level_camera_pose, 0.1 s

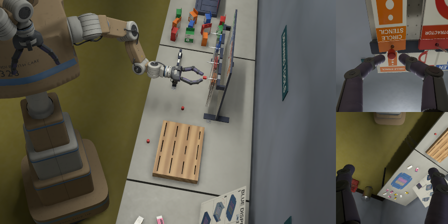R -383 1027 890, 3 100 -9, 93 0 36, 126, tips 0 -74 146, 0 74 147. L 264 1466 1250, 99 -2 -16, 16 0 99, 23, tips 0 20 146, 0 -20 147. Base. Camera 1729, 6 82 57, 100 -7 0
R404757472503600491593500536126t500500500i500500500 L566867562599498484516500599023t500500500i500500500 B500500500

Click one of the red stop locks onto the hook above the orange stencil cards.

L568867562599498484516500599024t500500499
